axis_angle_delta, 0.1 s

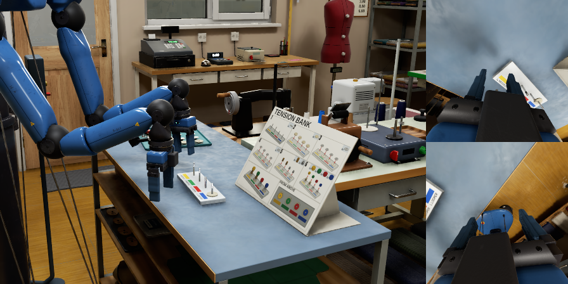R 555 -140 103, 0 0 -100, 0 -100 0, 94. L 485 262 91, 9 0 -100, 95 -31 9, 47. Base. Camera 1058 -1392 652, -26 92 -29, 96 27 1

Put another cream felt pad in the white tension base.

right position: 0.0 0.0 0.0; rotation: -0.85 -0.41 -0.32 0.1
left position: -4.0 4.9 -0.8; rotation: 0.10 0.09 0.99 4.8
base: 0.0 0.0 0.0
